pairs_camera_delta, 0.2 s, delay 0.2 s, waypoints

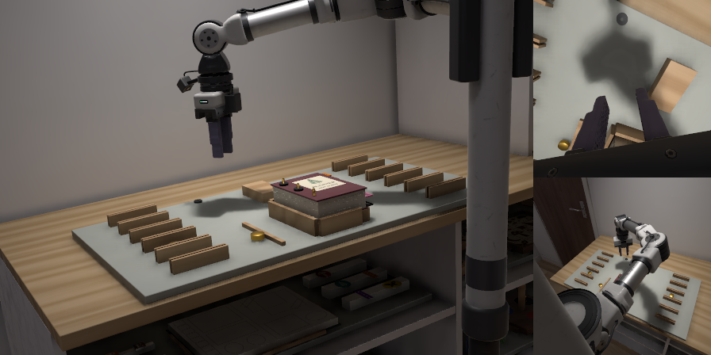R -89 -57 1342, 8 96 25, 39 -27 88, 32. Base. Camera 418, -8 -96 -26

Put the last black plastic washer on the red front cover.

position x=-1 y=+0 z=-1 rotation rx=-0.1 ry=+0.1 rz=+0.0 | base forward=+1 left=+5 turn_left=+0.0
